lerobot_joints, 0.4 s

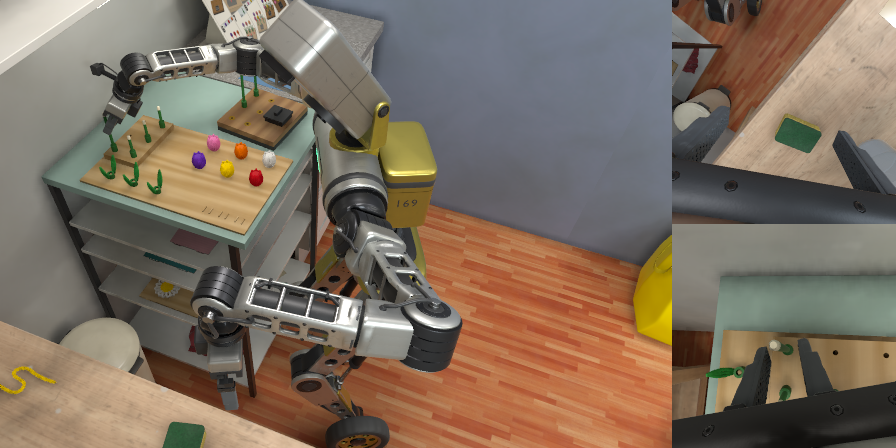R joints 82 50 -74 79 -117 75 41, 621 -349 113, 50 -11 -86, -22 -98 0, 30. L joints 28 114 -15 115 116 -94 17, 291 431 209, 0 0 -100, 0 100 0, 110. Torso joints 390. Base. Camera 211 889 1056, -11 -67 -74, -99 11 5
{"right_j1.pos": 81.9, "right_j2.pos": 50.3, "right_j3.pos": -73.9, "right_j4.pos": 78.8, "right_j5.pos": -117.0, "right_j6.pos": 74.8, "right_j7.pos": 40.9, "right_grip.pos": 27, "left_j1.pos": 28.4, "left_j2.pos": 114.3, "left_j3.pos": -14.8, "left_j4.pos": 114.8, "left_j5.pos": 115.8, "left_j6.pos": -94.4, "left_j7.pos": 16.7, "left_grip.pos": 100, "t1.pos": 390.3, "forward.pos": 0.0, "left.pos": 0.0, "turn_left.pos": 0.0}

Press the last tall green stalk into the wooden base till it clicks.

{"right_j1.pos": 80.6, "right_j2.pos": 48.8, "right_j3.pos": -74.3, "right_j4.pos": 75.8, "right_j5.pos": -117.7, "right_j6.pos": 72.3, "right_j7.pos": 40.0, "right_grip.pos": 27, "left_j1.pos": 28.3, "left_j2.pos": 114.3, "left_j3.pos": -14.8, "left_j4.pos": 114.8, "left_j5.pos": 115.8, "left_j6.pos": -94.4, "left_j7.pos": 16.7, "left_grip.pos": 100, "t1.pos": 390.3, "forward.pos": 0.0, "left.pos": 0.0, "turn_left.pos": 0.0}
